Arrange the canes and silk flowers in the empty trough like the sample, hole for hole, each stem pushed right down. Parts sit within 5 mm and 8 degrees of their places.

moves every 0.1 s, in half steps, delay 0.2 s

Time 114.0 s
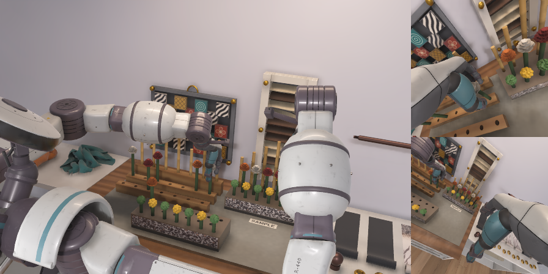C522 R570621501501600500535500594119t521486652i530630654m506630655e548644397 L516680608500600501472501404043t521474653i533410654m509410654e393625590

hold
hold
hold
hold
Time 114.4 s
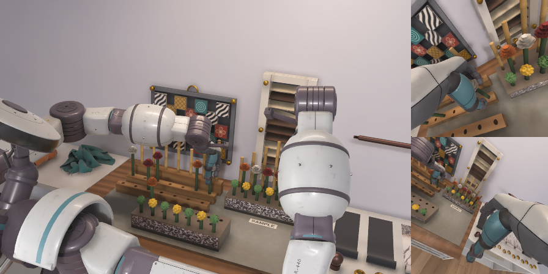C522 R570621501501600500535500594119t521486652i530630654m506630655e548645397 L516681608501600500472500404043t521474653i533410654m509410654e392628591

Lt500497500i501502500m500503500
Lt500495500i501503500m500504500
Li500503500m500504500
Lt500496500i500504500m500504500
Lt500496500m500504500
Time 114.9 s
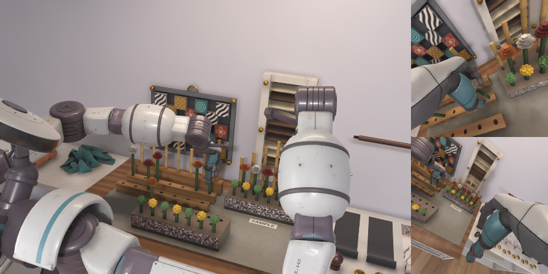C522 R570621501501600500535500594119t521486652i530630654m506630655e548645397 L516681608501600500472500404037t522471653i534412654m509413654e392628591

Li500503500m500504500
Lt500496500i500503500m500504500
Lt500496500i500503500m500504500
Li500503500m500504500
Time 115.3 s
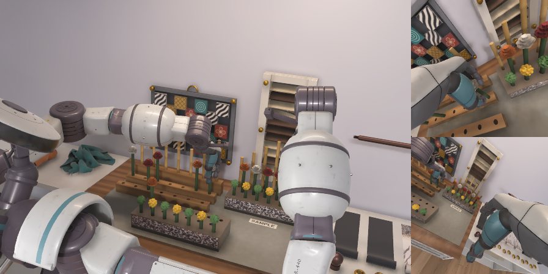C522 R570621501501600500535500594119t521486652i530630654m506630655e548645397 L516681608501600500472500404029t522467653i534416654m509418654e392628591

Lt500496500i500503500m500504500
Lt499496500i500503500m500504500
Lt499496500i500503500m500504500
Lt500496500i500503500m500504500
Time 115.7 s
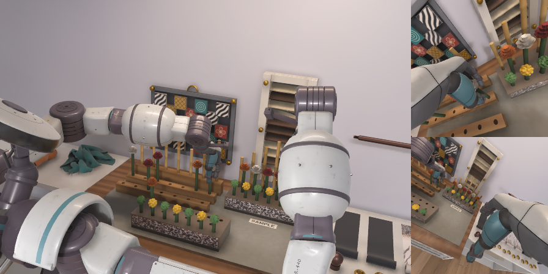C522 R570621501501600500535500594119t521486652i530630654m506630655e548645397 L516681608501600500472500404020t522462653i534419654m509423654e392628591

Lt500496500i500503500m500505500
Lt500496500i500503500m500505500
Lt500496500i500504500m500505500
Lt500496500m500505500
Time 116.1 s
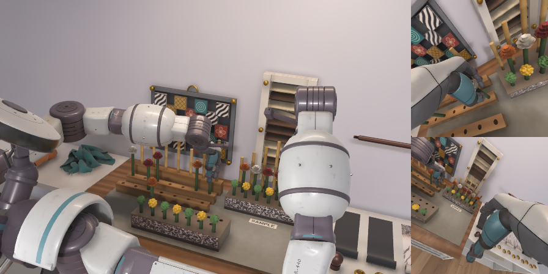C522 R570621501501600500535500594119t521486652i530630654m506630655e548645397 L516681608501600500472500404011t521457653i534423654m509428654e392628591

Lt500496500i500504500m500505500
Lt500501500i500504500m500499500
Li500504500
Lt500497499i499500500m500501500
